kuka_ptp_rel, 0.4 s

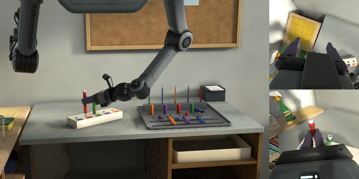R joints 35 22 -123 79 46 -2 -131, 320 71 113, 49 83 -29, 86 -51 0, 14. L joints -2 8 9 122 4 -96 -2, 466 368 326, 40 19 -90, 17 -98 -13, 94. Torso joints 696. Base. Camera -1459 81 579, 96 -13 -23, -14 -99 0

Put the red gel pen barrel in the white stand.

R: PTP_REL {A1 -0.63, A2 -0.67, A3 0.04, A4 -2.33, A5 0.39, A6 2.47, A7 0.74}
R: GRIP(8.9)
